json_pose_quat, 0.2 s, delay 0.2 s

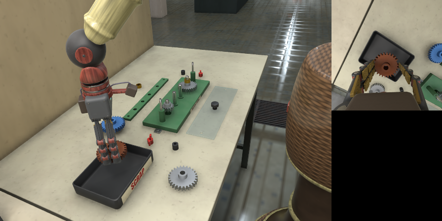R 544 480 112, 0 0 -100, 70 -71 0, 78. Base. Camera 83 808 571, 52 -65 -55, -81 -58 -8
{"arm": {"position": [0.544, 0.480, 0.112], "rotation": [0.002, 0.925, 0.381, 0.001], "gripper": 0.078}, "base": [0.000, 0.000, 0.000]}

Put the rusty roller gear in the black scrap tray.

{"arm": {"position": [0.543, 0.486, 0.084], "rotation": [0.001, 0.929, 0.371, 0.003], "gripper": 0.070}}
